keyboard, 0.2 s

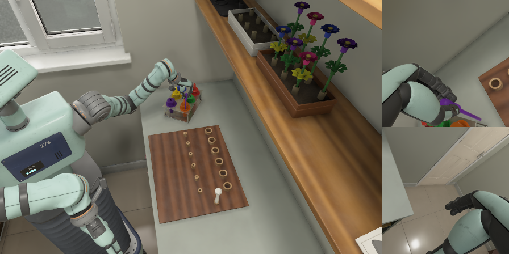R -210 733 241, 0 100 0, 66 0 -75, 81, tips 13 -10 103, 18 89 104, 3 90 105. L -15 843 977, 0 100 0, -90 0 -43, 5, tips 13 -30 104, 18 -45 105, 3 -49 106. Base. Camera 1096, 1 74 67, 100 -1 0

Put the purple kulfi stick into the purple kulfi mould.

L> a22 r8 w43 q6 x5
